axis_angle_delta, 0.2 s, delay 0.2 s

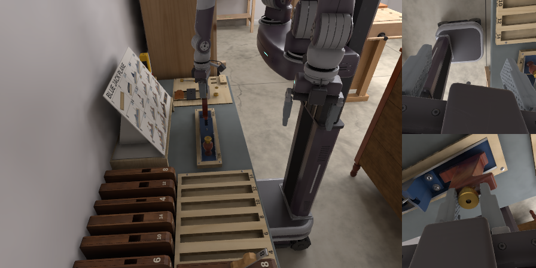R 376 -54 141, -1 0 -100, -25 -97 0, 30. L 130 446 322, 0 -1 -100, 96 -28 1, 94. Base. Camera 400 971 716, 0 -79 -62, -100 4 -5

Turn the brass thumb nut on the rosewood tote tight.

right position: 1.5 0.1 -0.1; rotation: -0.66 0.51 -0.56 0.1; gripper: 2.9
left position: 0.2 -0.2 0.0; rotation: 0.87 0.48 -0.06 0.2
base: 0.0 0.0 0.0
